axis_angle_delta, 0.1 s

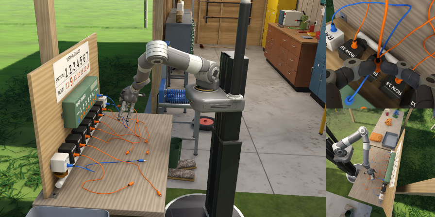R 542 -259 206, 45 -43 -78, -9 85 -52, 6, tips 0 -20 159, 30 106 171, 0 9 161, -30 106 170. Base. Camera 589 1739 1005, -15 -91 -38, -99 15 3

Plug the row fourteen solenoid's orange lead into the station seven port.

position: 2.4 1.2 2.5; rotation: -0.68 -0.43 -0.59 9.3; gripper: 0.0; thumb: 0.0 1.5 -0.9; index: 0.0 0.0 0.0; middle: 0.0 -2.3 -1.6; ring: 0.0 0.0 0.0
base: 0.0 0.0 0.0
